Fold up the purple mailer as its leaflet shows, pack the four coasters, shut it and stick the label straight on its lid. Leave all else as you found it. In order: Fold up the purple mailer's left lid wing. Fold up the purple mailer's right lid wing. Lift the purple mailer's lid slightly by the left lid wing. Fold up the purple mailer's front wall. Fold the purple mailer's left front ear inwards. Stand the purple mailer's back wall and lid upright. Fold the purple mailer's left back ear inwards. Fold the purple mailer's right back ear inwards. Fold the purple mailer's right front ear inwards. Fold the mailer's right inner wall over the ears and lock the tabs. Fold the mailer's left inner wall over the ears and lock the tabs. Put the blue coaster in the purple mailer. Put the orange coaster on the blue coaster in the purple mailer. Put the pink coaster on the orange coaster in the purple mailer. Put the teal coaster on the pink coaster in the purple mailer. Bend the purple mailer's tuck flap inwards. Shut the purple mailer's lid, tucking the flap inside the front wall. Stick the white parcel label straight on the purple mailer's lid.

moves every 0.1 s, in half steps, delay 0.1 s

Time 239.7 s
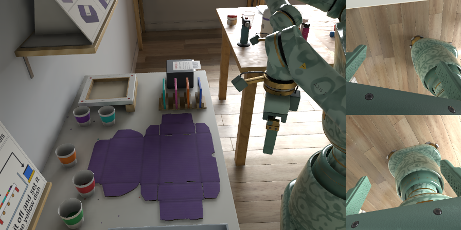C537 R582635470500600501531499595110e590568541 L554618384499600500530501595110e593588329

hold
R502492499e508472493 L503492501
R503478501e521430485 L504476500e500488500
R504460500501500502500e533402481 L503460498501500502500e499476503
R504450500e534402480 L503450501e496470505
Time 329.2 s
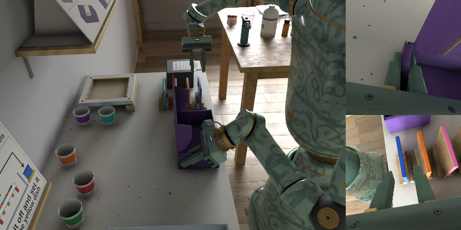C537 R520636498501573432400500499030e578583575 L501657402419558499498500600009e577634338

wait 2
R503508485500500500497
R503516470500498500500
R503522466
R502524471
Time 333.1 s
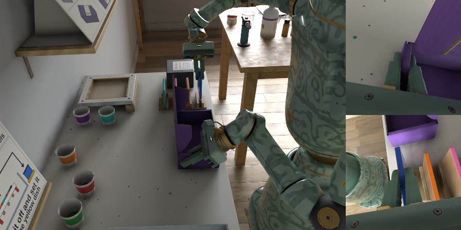C537 R521635485501573432400499498008e572585572 L501657402419558499498500600009e577634338

R497470467499502505500
R496484435499504514500e472492484
R497494404499504522500e452494470
R497498385499506526500
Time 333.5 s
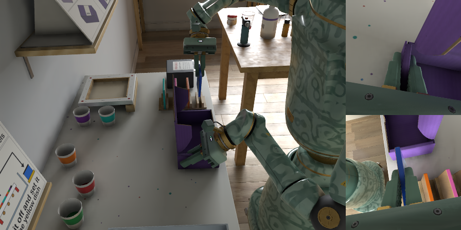C537 R520630478497573432400495499008e569582570 L501657402419558499498500600009e577634338

R498500378497506530500
R499500377495506531500
R502504382497506530500
R502504390497504530500
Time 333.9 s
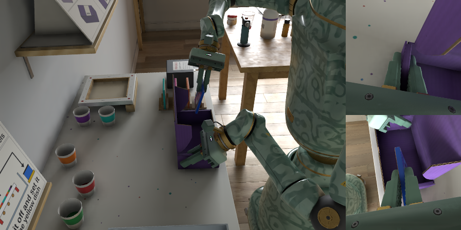C537 R519630450477569432404472504008e554584559 L501657402419558499498500600009e577634338

R497510404497504527500
R489522430499504522500
R482536446501504518500
R473550451503502517500
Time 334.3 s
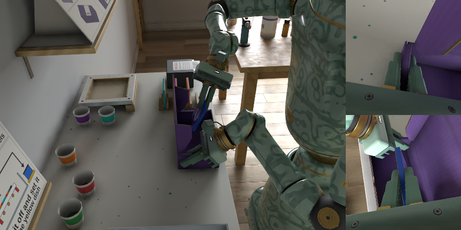C537 R517634432463564432411455506008e543594543 L501657402419558499498500600009e577634338

R472556456505502516500
R476556468505502513500
R484548481502500508500
R489542493
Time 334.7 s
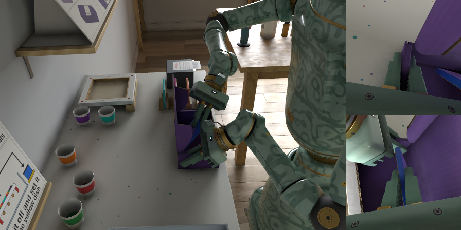C537 R512645424456562434416446506008e541604532 L501657402419558499499500600009e577634338

R493536500
R496516500
hold
hold
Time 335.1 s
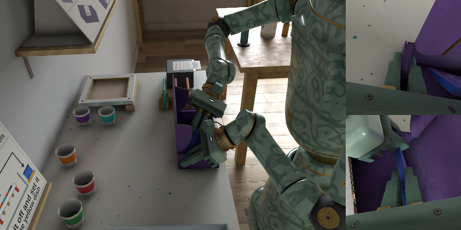C537 R511650423456561434416446505008e542608531 L501657402419558499499500600009e577634338

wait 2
R500502500500502500540
R500502500500502500540
R501502502500500500540
R500498500500500500512
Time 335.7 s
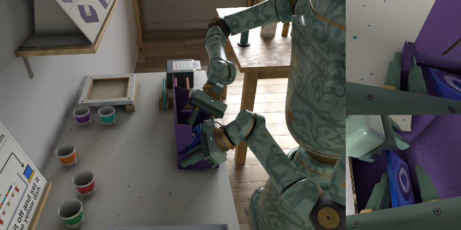C537 R511650423456561435416445506048e542608530 L501657402419558499499500600009e577634338

R498500501
R499508503508508493500
R501518506513514487500
R503520505514516485500
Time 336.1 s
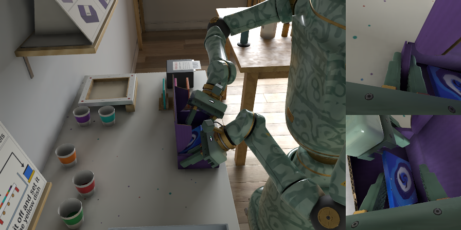C537 R511651424455565438415448507050e542608530 L501657402419558499499500600009e577634338

R503522505515514482500
R505522501512510481500
R507520500510508482500
R512518500510506482500
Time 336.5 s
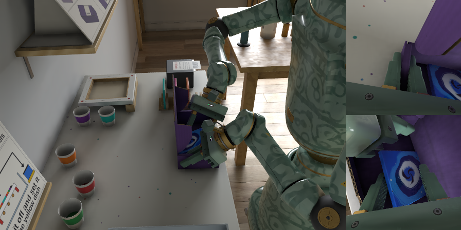C537 R512656425458575448410457510050e540607525 L501657402419558499499500600009e577634338

R514514501508504482500
R519508500503502482500
R522504501501500486500
R514502501500500493500
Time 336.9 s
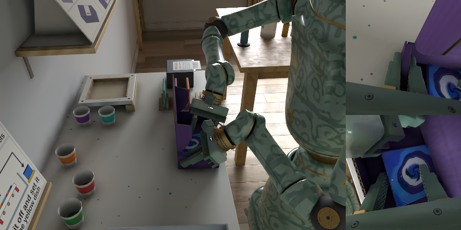C537 R515659425468583453405470512049e538605522 L501657402419558499499500600009e577634338

hold
hold
hold
R506476503497500502500
R509450507494500506500
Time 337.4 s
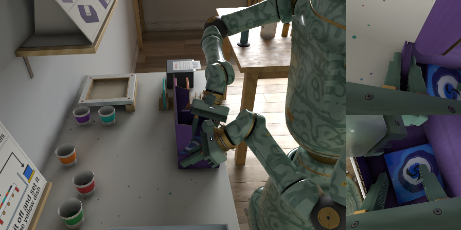C537 R516659425470583454405472512049e538605522 L501657402419558499499500600009e577633338

R512430512489500513500
R513428518488500519500
R510442529490500511500
R507460543492498498500
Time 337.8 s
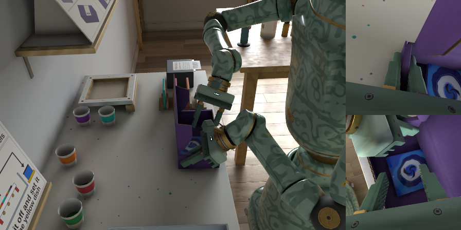C537 R518646427463577448407465514050e539601528 L501657402419558500499500600009e577633338

R503468572493492483500
R502468601493486472500
R501466616491484466500
R498466618490486467500
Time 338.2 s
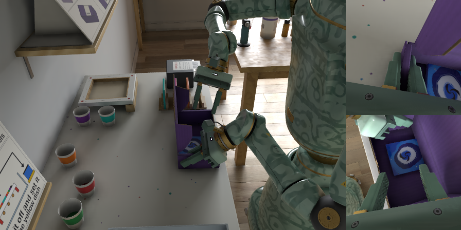C537 R520638442473577442404475511050e545594545 L501657402419558499499500600009e577633338

R483474617489486474500
R469486616490486478500
R462500616491488485500
R461510618492490491500
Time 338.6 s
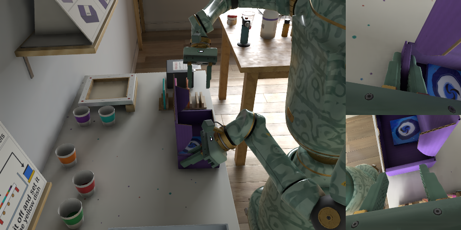C537 R517633467495576435400495502050e560587563 L501657402419558499499500600009e577633338

R465518621495494496500
R472522614
R484516572
hold
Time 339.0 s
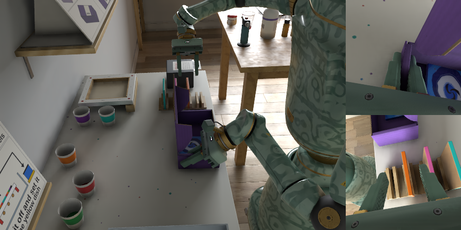C537 R510636493501573431400499498050e569588570 L501657402419558499499500600009e577633338

R498502501502500499500
hold
hold
R503512485500500500496
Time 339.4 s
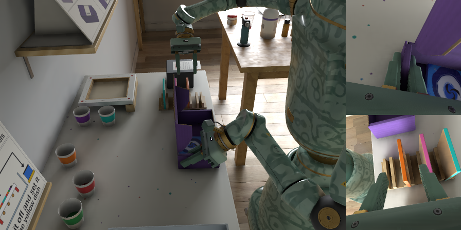C537 R510637496501573432400499497050e570588570 L501657402419558499499500600009e577633338

R503526470
R501532467499500498496e484510489
R501532469499500498496
R501532469500500500496
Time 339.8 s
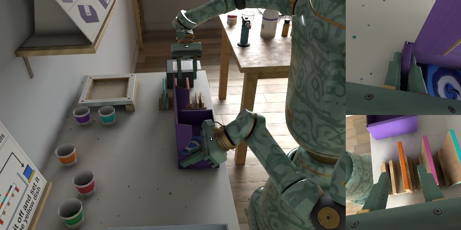C537 R510641491502573431400500497044e568590568 L501657402419558499499500600009e577633338

R502530471501500502496
R501518483500500500496
R501506495500500500496
R500500500500500500496
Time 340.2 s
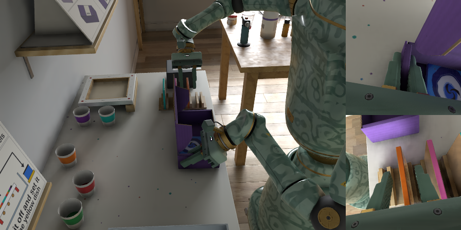C537 R510647486502573432400500497036e565593566 L501657402419558499499500600009e577634338

R500500500500500500496
R497500499500500500496
R497500499500500500496
R500498500500500500496
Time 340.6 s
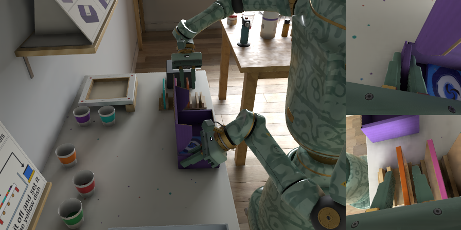C537 R510647486502573432400500497028e565593566 L501657402419558499499500600009e577634338

R502498499500500500496
R500500500500502500496
R500500500500500500496
R500500500500500500496
